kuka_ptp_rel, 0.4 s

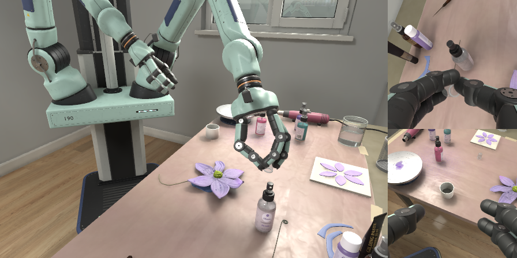R joints -64 22 -12 136 144 6 -72, 357 199 963, 29 63 -72, 91 -42 0, 79, tips 0 -52 176, 15 50 178, -15 50 178. L joints -3 37 -16 94 1 9 35, 797 325 876, 64 -3 -77, -46 -81 -35, 0, tips 0 14 175, 15 2 173, -15 -19 178. Torso joints 413. Camera 1217 9 1180, -87 28 -41, 31 95 1

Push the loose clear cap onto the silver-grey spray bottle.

R: PTP_REL {A1 -0.06, A2 0.10, A3 -0.20, A4 0.12, A5 -0.05, A6 0.32, A7 -0.16}
R: GRIP(80.0)
L: PTP_REL {A1 -19.16, A2 3.48, A3 -18.56, A4 1.30, A5 -5.40, A6 0.45, A7 21.32}
L: SET_thumb({thumb_x 0.0, thumb_y 1.2, thumb_z 1.1})
L: SET_middle({middle_x 0.0, middle_y 1.9, middle_z -0.9})
SET_torso({t1 1.1})
